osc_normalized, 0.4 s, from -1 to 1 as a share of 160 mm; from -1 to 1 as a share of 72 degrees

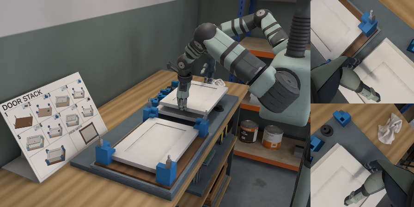R 493 -387 147, 10 74 -67, -8 -67 -74, 81, tips 12 -11 103, 18 94 102, 4 97 104, -11 96 100. L 493 -89 143, 8 -74 -67, 8 -67 74, 81, tips 13 11 103, 18 -94 102, 4 -97 103, -10 -96 100. Base. Camera 19 1209 716, 39 -83 -41, -90 -44 3

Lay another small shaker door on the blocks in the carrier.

[0.003, -0.005, -0.004, 0.002, -0.003, 0.002, -0.88, 0.000, 0.000, 0.000, -0.001, -0.018, 0.003, -0.001, -0.028, -0.002, 0.000, -0.022, 0.010, 0.000, 0.000, 0.001, 0.000, 0.000, 0.000, -0.87, 0.000, 0.000, 0.000, -0.001, 0.025, 0.008, -0.001, 0.033, 0.000, -0.005, 0.033, 0.007, 0.000, 0.000, 0.000]
